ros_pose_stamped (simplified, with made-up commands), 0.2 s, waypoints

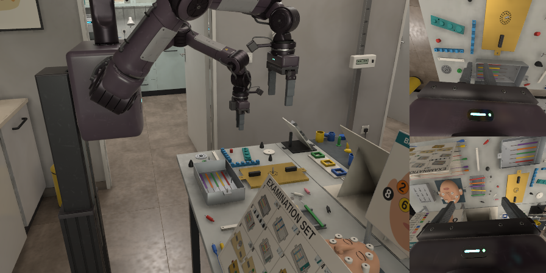R 536 -203 450, 0 0 -100, 0 100 0, 110. L 547 209 208, -1 0 -100, 0 -100 0, 25. Base. Camera 142 -1073 709, 18 91 -38, 98 -20 -3
right_pose: {position: {x: 0.5359, y: -0.2027, z: 0.4500}, orientation: {x: 0.000, y: -1.000, z: 0.000, w: 0.001}}
right_gripper: {position: 0.1100}
left_pose: {position: {x: 0.5468, y: 0.2088, z: 0.2084}, orientation: {x: -1.000, y: 0.000, z: 0.003, w: 0.000}}
left_gripper: {position: 0.0250}
base: {forward: 0.0000, left: 0.0000, turn_left: 0.000}

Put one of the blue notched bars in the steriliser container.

right_pose: {position: {x: 0.5350, y: -0.2035, z: 0.4499}, orientation: {x: 0.000, y: -1.000, z: 0.000, w: 0.001}}
left_pose: {position: {x: 0.5762, y: 0.2292, z: 0.1068}, orientation: {x: -1.000, y: 0.000, z: 0.000, w: 0.000}}
base: {forward: -0.0001, left: -0.0002, turn_left: 0.001}
